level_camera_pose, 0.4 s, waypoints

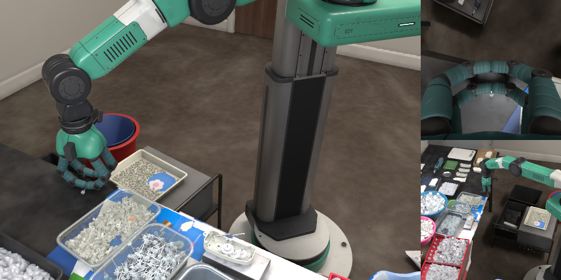R -255 593 660, 0 100 2, 98 0 -20, 0, tips 18 -6 130, 18 6 130, -18 7 130, -18 -7 130. Camera 1311, 0 59 81, 100 0 0
R436648415500600502598500480000t500500500i500500500m500500500r500500500

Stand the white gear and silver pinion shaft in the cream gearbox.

R436645415t500502499i500498498m500497499r500504499
